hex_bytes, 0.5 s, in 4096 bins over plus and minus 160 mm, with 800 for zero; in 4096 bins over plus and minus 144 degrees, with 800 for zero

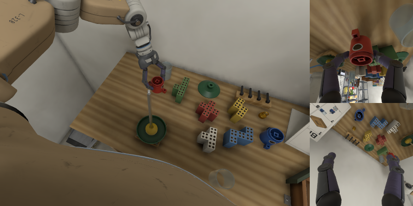R 437 225 187, -10 94 33, -95 0 -30, 126, tips 0 -74 146, 0 74 147. L 9 518 400, 31 89 -33, 73 0 68, 52, tips 0 34 146, 0 -34 146. Base. Head 23 60. Camera 595, 0 87 50, 100 0 0

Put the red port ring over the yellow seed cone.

7FF8057FE80080080000080080080080080080045C6CB2FE7EC7FF7D9B598008117FF8007F2801800800800800800
